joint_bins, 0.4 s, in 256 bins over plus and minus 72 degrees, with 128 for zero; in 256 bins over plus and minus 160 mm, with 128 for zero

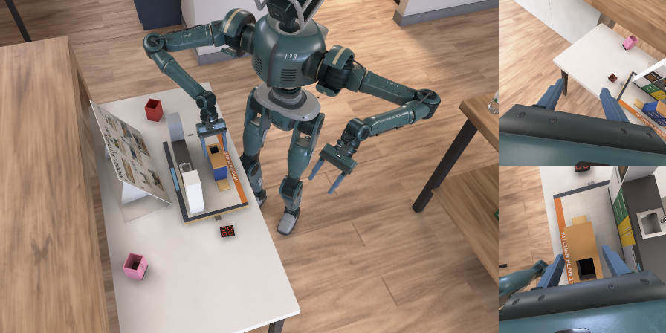R joints 85 49 -108 127 -126 50 39, 398 -92 127, 32 38 -87, 77 -64 0, 71. L joints 107 99 -102 131 -110 50 29, 442 364 305, 75 -15 -65, -19 -98 1, 68. Torso joints 487. Base. Camera 1227 547 1411, -52 -30 -80, -52 85 2

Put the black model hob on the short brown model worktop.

130 132 129 132 131 130 127 164 128 128 128 128 128 128 128 158 128 128 128 128
